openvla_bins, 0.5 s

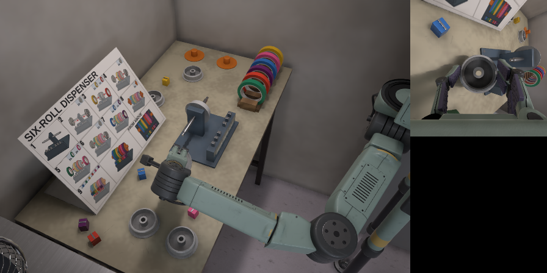R -91 77 994, -5 -9 99, 39 -92 -6, 74. Base. Camera 864, -1 -67 -74

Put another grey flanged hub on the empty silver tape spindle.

129 117 130 163 144 69 138 128 128 128
